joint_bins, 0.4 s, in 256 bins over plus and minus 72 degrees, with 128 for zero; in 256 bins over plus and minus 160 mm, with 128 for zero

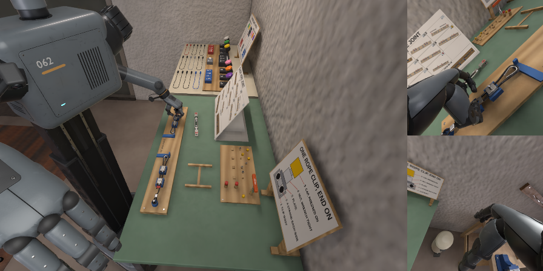R joints 26 50 8 138 55 -115 40, 477 -283 532, 0 0 -100, 100 0 0, 96, tips 17 -13 122, 29 106 123, 6 107 125, -18 107 121. L joints -65 7 22 116 61 -31 -41, 82 473 55, -1 1 -100, -96 -28 0, 11, tips 17 -27 108, 26 -66 109, 6 -44 75, -13 -40 67. Torso joints 865. Base. Camera 671 -300 794, -34 65 -68, 88 47 2

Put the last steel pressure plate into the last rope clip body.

128 128 128 128 128 128 128 255 128 128 128 128 128 128 128 128 128 128 128 128 131 129 127 123 129 130 125 31 128 128 128 128 128 128 128 128 128 128 128 128 128 128 128 128
